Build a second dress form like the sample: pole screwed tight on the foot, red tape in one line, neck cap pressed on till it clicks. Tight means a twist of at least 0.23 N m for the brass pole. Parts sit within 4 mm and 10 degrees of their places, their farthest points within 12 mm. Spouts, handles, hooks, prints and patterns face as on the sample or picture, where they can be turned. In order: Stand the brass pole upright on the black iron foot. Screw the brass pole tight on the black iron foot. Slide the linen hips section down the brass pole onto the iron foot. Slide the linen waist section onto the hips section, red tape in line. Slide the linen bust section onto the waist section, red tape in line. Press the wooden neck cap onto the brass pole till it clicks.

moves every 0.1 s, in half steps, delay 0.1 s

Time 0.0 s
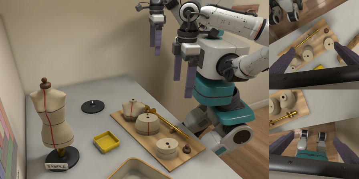C528 R523579505500600500491500600128e550526574 L540589422500600500509500400128e609540397

hold
R500496500 L500496500
R500488500e500488500 L500488500e500488500
R500476500e500472500 L500474500e500474500
R500464500e500462500 L500464500e500462500
R500454500e500460500 L500454500e501458502
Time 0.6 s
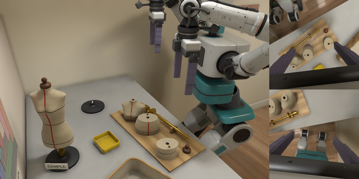C528 R523574505500600500491500600128e550521573 L540583422500600500509500400128e609535397

R500448500e501458497 L500448500e500456504
R500454500e501460497 L500454500e501458502
R500460500e500460500 L500460500e500460500
R500460500e500460500 L500462500e500460500
R500462500e498460501 L500462500e500462500
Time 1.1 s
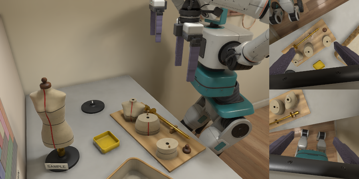C528 R523561505500600500491500600128e550510573 L540571422500600500509500400128e609523398

R500462500e500460500 L500462500e500460500
R500462500e500460500 L500460500e500460500
R500460500e500460500 L500460500e500460500
R500460500e500460500 L500462500e500460500
R500460500e500460500 L500460500e500460500
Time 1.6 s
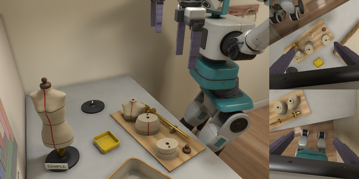C528 R523550505500600500491500600128e550499573 L540560422500600500509500400128e609512398

R500462500e500460500 L500460500e500460500
R500462500e500460500 L500462500e500460500
R500460500e500460500 L500462500e499460498
R500466500e499460503 L500466500e499462498
R500478500e497464503 L500476500e500470496
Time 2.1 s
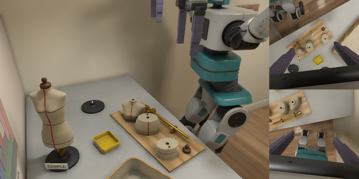C528 R523539505500600500491500600128e550488573 L540549422500600500509500400128e609501398

R500490500e497482503
L500498500
hold
hold
hold
hold
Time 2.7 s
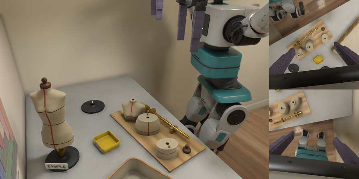C528 R523538505500600500491500600128e550486574 L540548422500600500509500400128e609499397

B505500507
B514500522
B525501540
L497502497 B534502554
L499502496 B540502562
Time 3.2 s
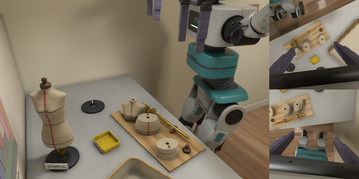C528 R516538494500600499480501598128e535486565 L542548413500600500520500402128e613499396

R499500496 B541502563
L502500499 B538502559
B532502549
B522501535
L501498502 B510500518
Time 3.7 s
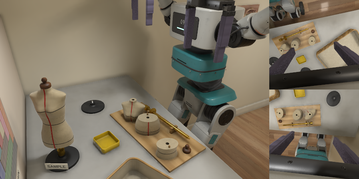C528 R504538470500600500461500592128e509486544 L546548396500600500539500408128e619500394

R502498506
L500498504
hold
hold
hold
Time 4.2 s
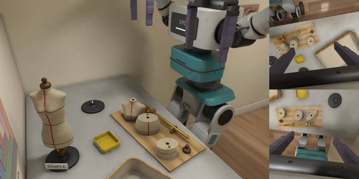C528 R504538470500600500460500592128e508486543 L546548396500600500540500408128e619499394

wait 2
L499500498
L495502493499500503500
L491506482496502506500
L487508471493502509500e511504500
L481510458492504514500e514502503
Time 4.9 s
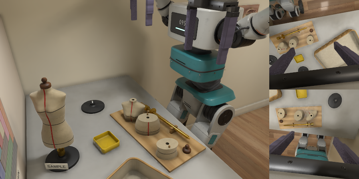C528 R504538470500600500460500592128e508486543 L545549393497600498539499408128e620500394

L477510447489506515500e515508501
L475510435484506519500e516512498
L471512421480508521500e521514498
L472510410476512520500e523516498
L472510401471514520500e525518497
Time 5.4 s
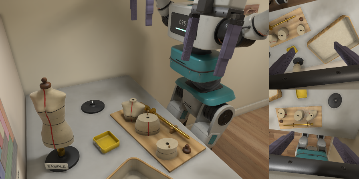C528 R504538470500600500460500592128e508486543 L538552376480597485534492406128e625504393

L475508392465518520500e528522495
L479504386460522520500e530526495
L480502383457524517500e528528495
L483502384451528512500e526530496
L484500388445532508500e528534495
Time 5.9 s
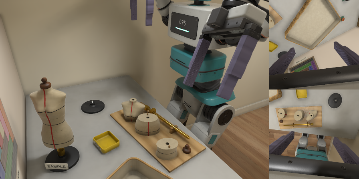C528 R504538470500600500460500592128e508486543 L532554345459582460518464408128e632511392

L485498396442534505500e526536494
L482498410438538500500e524536495
L479502429434544496500e521538494
L472506449432548492500e519540493
L465510471431550488500e513542490
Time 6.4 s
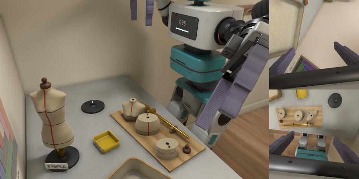C528 R504538470500600499460500592128e508486543 L527554321439553441488420441128e638521390

L457508489427552488500e511546489
L449496501424554493500e506550487
L446478506422552498500e498554484
L446464510422548503500
L446462521422546504500
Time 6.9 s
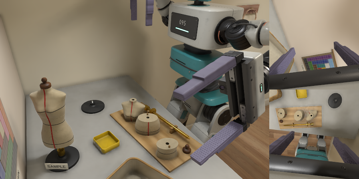C528 R504538470500600500460500592128e508486543 L515553319414517452471406519128e638535386

L445472536423546502500
L446490553424546497500
L450510569425548495500
L456528579429550493500
L464548585432550490500
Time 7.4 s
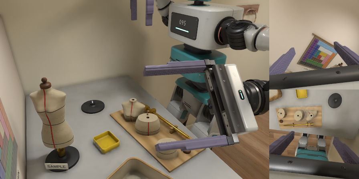C528 R504538470500600500460500592128e508486543 L500550333400497492495446584128e628546380

L475560585435550487500
Re501500502 L484570581438550483500e454510486
L496576572442550484500e454500488
L507582572439554481500e451496485
L517580554449548479500e454496488
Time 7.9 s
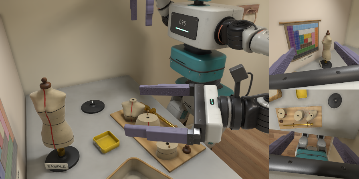C528 R504538470500600500460500592128e508486543 L496568354408518535536500593128e616549376

L525572537460542479500e463494493
L530560527464538480500e467490491
L533552517469534480500e470490494
L533544509474528482500e473492497
L532536505479524485500e476490499
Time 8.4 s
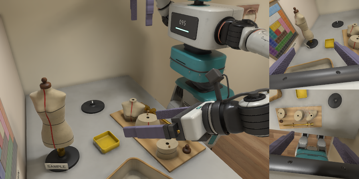C528 R504538470500600500460500592128e508486543 L503585362431549553568520570128e607547375

Re498498501 L529526502484520487500e480488499
L523518498487516490500
L516512498491510493500
L508508499494506496500
hold
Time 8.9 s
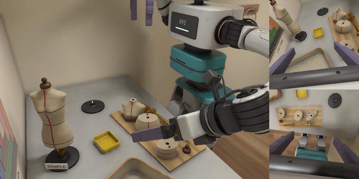C528 R504538470500600500460500592128e508485543 L510591362444562555580521556128e604545374

hold
R496500500500504500500 L500506511502500499460
R494500500500510500500 L498516522500500500460
R487500501500520500500 L498530539499500498460
R482500498500528500500 L500540556499500498460
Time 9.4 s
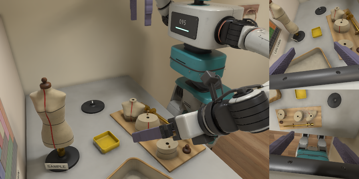C528 R503538470500600500465500594128e508485543 L509594366445563555580521556116e606546375

R478500498500534500500 L504548571499500498460
R477500501500536500500 L508550583501502497469
R475500501500538500500 L516544590
R475500501501538502500e509500496 L521538593
R477500502501538502500e510498498 L527534592
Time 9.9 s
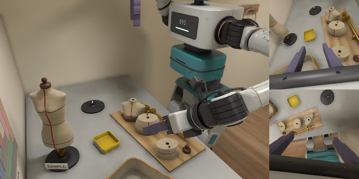C528 R496538470500600500498500600128e509486542 L512606387447564555581519555056e618548376

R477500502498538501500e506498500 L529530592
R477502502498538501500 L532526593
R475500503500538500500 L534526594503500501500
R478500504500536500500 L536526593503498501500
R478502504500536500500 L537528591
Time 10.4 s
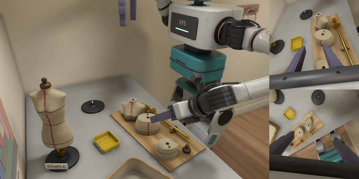C528 R490538470500600500534500594128e509486542 L520614413446563555581520556056e629549380

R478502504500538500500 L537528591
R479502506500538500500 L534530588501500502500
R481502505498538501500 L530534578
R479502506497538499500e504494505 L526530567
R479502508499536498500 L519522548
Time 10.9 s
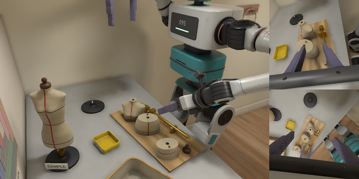C528 R485539472500600499565501576128e509485542 L529623436445563555580520557056e632549381

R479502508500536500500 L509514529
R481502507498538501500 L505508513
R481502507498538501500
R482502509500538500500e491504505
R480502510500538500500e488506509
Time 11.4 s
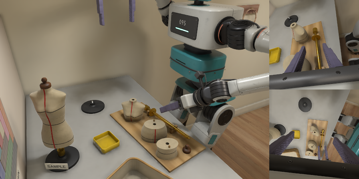C528 R479539474500600498588501548128e509485543 L531625442445563555580520557056e631549381

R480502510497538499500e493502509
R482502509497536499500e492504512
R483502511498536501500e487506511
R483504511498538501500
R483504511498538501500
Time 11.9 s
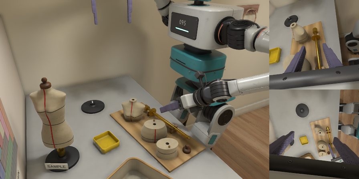C528 R474540477500600496599501513128e506486546 L531625442445563555580520557056e631549381

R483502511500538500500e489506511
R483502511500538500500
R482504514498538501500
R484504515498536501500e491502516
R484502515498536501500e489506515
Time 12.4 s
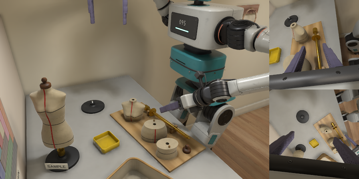C528 R469541480498600495597501477128e504487549 L531625442445563555580520557056e631549381

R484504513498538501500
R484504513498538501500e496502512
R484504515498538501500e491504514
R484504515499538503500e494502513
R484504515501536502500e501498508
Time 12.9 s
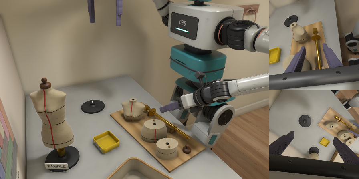C528 R465542484496600495582501443128e502488553 L531625442445563555580520557056e631549381

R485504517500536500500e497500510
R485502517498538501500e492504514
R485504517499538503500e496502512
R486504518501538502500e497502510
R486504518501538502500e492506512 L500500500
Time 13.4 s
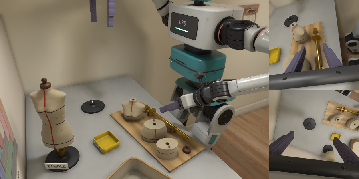C528 R461543488493600496557501418128e502488556 L531625442445563555580520557056e631549381

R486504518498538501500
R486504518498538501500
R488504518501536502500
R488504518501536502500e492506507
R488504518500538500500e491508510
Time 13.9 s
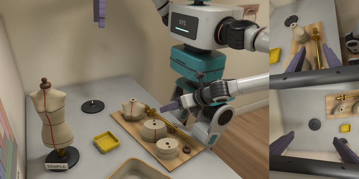C528 R457544493490600499524501403128e500489559 L531625442445563555580520557056e631549381

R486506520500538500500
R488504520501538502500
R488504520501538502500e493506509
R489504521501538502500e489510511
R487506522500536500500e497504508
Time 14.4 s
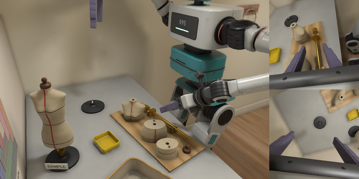C528 R453545499490599502488501401128e499490561 L531625442445563555580520557056e631549381

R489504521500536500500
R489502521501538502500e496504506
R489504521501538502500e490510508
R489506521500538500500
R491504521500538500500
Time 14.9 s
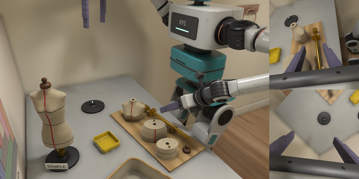C528 R451546504490599506457501410128e498491562 L531625442445563555580520557056e631549381

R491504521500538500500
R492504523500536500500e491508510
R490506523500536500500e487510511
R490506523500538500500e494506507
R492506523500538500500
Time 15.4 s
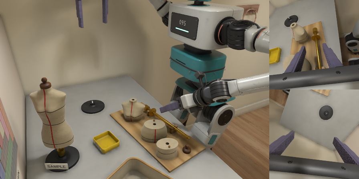C528 R448548511494599508425501434128e496493565 L531625442445563555580520557056e631549381

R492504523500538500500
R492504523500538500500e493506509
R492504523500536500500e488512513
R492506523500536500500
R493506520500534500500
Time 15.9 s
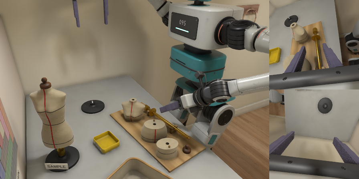C528 R445549517497599510406501465128e495494568 L531625442445563555580520557056e631549381

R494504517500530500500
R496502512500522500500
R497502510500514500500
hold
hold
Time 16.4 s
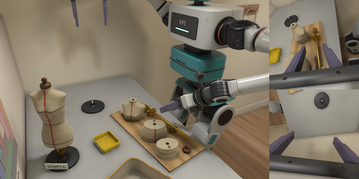C528 R444550521499599510401501486128e495495569 L531625442445563555580520557056e631549381

hold
L498508501498500501472
L497518503
L495532504
L493544505
